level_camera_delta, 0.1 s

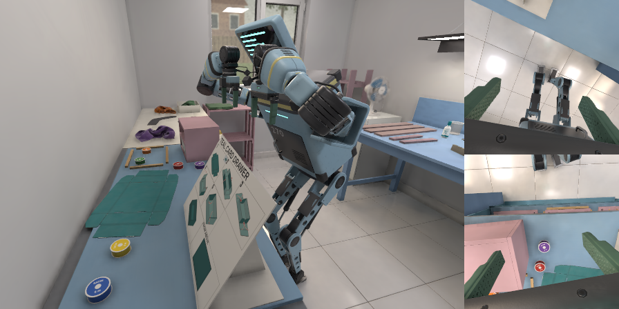R -11 179 1080, 0 100 0, 44 0 -90, 110. L 114 189 821, 0 100 0, -44 0 90, 110. Base. Camera 509, 0 38 92, 100 -1 0

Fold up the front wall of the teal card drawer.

R500500501500500500500 L500500501500500500500 B501467526
